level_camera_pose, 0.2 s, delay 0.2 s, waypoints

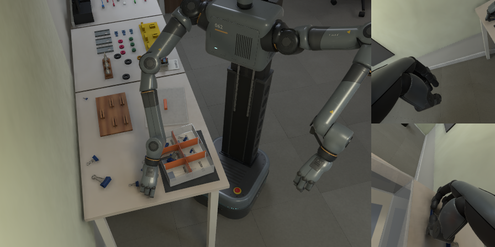R -195 1382 851, -21 98 -2, -10 -5 -99, 3, tips 17 32 107, 25 58 108, 6 44 74, -13 40 67. L 391 1122 715, -1 100 1, 75 0 66, 15, tips 17 -31 123, 25 -63 125, 6 -63 125, -13 -41 67. Base. Camera 1383, -2 74 67, 100 3 0
R451846463479598498490495401003t500500500i500500500m500500500r500500500 L598780429499600501575500566015t500500500i500500500m500500500r500500500 B500500500

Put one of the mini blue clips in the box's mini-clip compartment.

R451846463479598498491496401000t501502499i500499499m500500497r500500497 L598781429500600501575499566015 B501500500
